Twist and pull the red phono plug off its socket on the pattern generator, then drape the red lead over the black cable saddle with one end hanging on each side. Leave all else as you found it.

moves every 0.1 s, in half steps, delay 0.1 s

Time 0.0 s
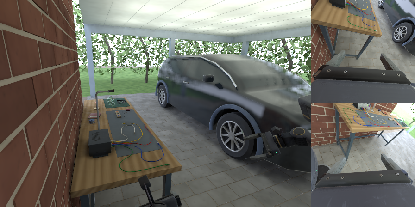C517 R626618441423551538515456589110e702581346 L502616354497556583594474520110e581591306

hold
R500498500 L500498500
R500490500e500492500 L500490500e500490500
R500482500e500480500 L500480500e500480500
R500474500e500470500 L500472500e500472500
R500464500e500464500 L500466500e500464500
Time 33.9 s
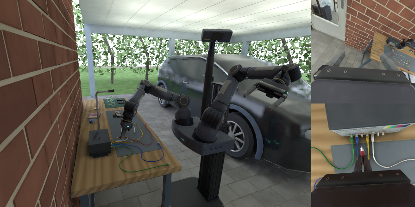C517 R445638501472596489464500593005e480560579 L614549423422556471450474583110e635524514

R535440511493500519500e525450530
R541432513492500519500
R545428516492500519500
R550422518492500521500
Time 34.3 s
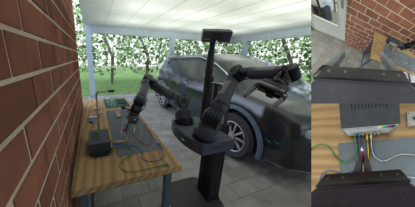C517 R455623504457589483464500593005e488545587 L614549423422556471450474583110e635524514

R554418518492500521500
R558412517492500519500
R558410519493500519500e559440531
R558410523493500517500e565444535
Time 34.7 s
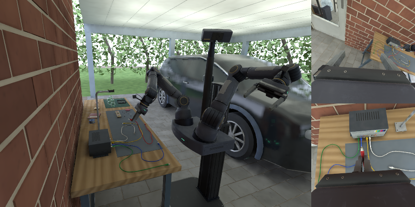C517 R467605507445580478464500593005e501531593 L615549423422556471450474583110e635524514

R556412525493502517500e573446538
R552412528495500514500e582450539
R549412532495500512500e592452545
R541414537495500510500e606456547
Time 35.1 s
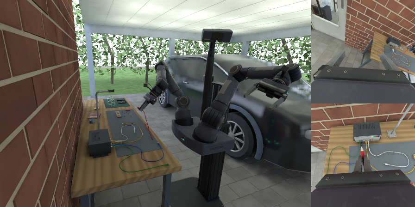C517 R477588512437573475464500593005e513523600 L615549423422556471450474583110e635524514

R537414541495500510500
R532422542497500510500
R525432538499500508500
R521434536499500508500e682482493
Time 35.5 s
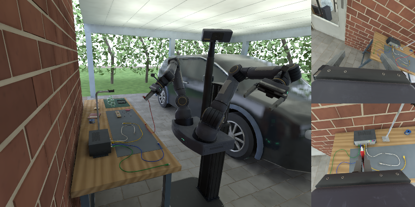C517 R484572520431567473464500593005e541513608 L615549423422556470450474583110e635524514

R518422545495500508500e657506505
R514416553495500508500
R509414561495500510500
R503418564497500510500
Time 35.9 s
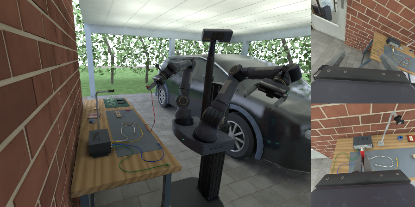C517 R489553532426561471464500593005e579515611 L615549423422556470450474583110e635524514

R498416570497500510500e542532543
R492418571497502508500e524530544
R488420571497502508500e508526544
R484420572499502508500e501522538
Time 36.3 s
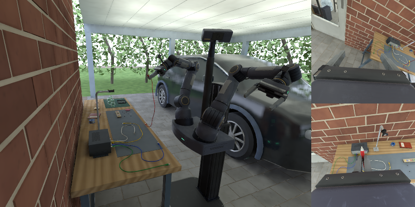C517 R489537545423556469464501593005e586520617 L615549423422556471450474583110e635524514

R482418576499500508500e493520539
R480420574499500508500e491518533
R478418572497502508500e490510521
R474420568497502508500e480506520
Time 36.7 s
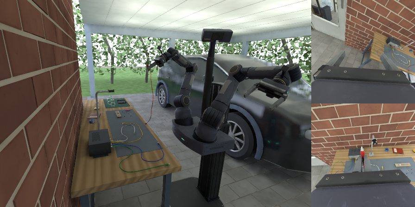C517 R485518562419550468464500593005e584525626 L615549423422556471450474583110e635524514

R471424559497502508500e469500517
R466432547498500506500e470492502
R459434539498500506500e469484490
R454440528
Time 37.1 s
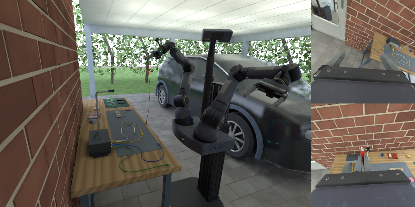C517 R479503574417545467464500593005e578524628 L615549423422556470450474583110e635524514

R449446516498502504500
R444452507498502504500
R442460497498500506500
R437464489
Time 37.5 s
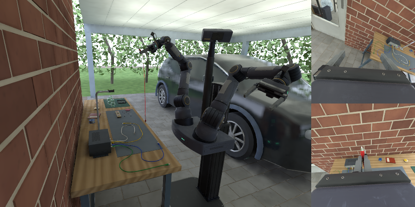C517 R467492576416543467464500593005e569519623 L615549423422556470450474583110e635524514

R432470477
R427476468
R422482458498502502500
R422486448
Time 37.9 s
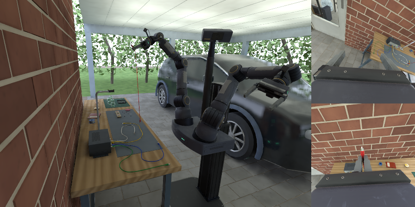C517 R452487570415542467464500593005e556513613 L615549423422556470450474583110e635524514

R421492442500500502500
R423498438
R427500440
R433498443
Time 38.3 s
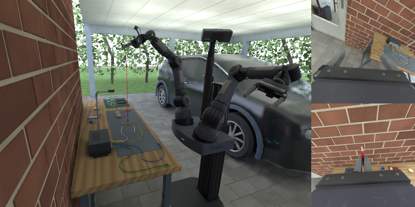C517 R435486558415542467464500593005e541511601 L615549423422556470450474583110e635524514

R442498449
R446498454e436514457
R451498460e437520461
R455500468e443522461
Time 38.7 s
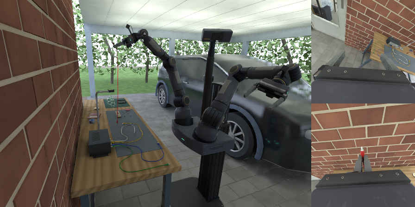C517 R425486549415541467464500593005e530512592 L615549423422556470450474583110e635524514

R465500469e453520462
R472498474e459520463
R476498482e465518465
R481498486e473518466
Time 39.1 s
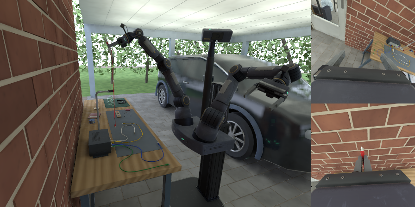C517 R417486543415541467464500593005e519517584 L615549423422556470450474583110e635524514

R489498491500500502500e484512475
R494498495e491508485
Re496504494
hold
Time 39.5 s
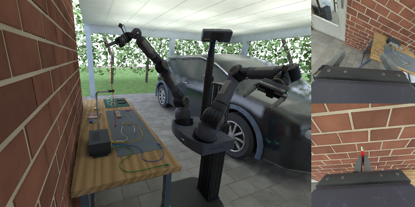C517 R414486541415541467464500593005e514519579 L615549423422556470450474583110e635524514

hold
hold
hold
hold
